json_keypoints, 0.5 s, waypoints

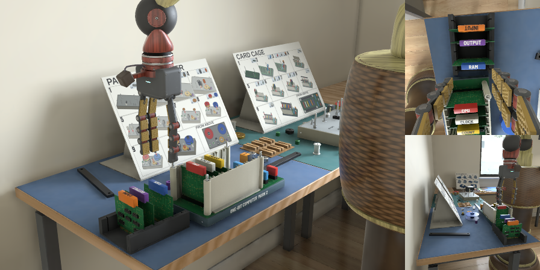R 451 406 179, 0 0 -100, 99 -13 0, 66. Base. Camera -224 1118 538, 59 -74 -32, -79 -62 -1
{"arm": {"points": [450.7, 406.6, 299.5, 408.7, 411.9, 179.3, 493.5, 400.4, 179.6]}, "base": [0.0, 0.0, 0.000]}

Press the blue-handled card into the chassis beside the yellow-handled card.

{"arm": {"points": [453.4, 415.6, 279.2, 411.6, 421.9, 159.0, 496.4, 410.1, 159.4]}, "base": [-0.1, -0.1, 0.000]}
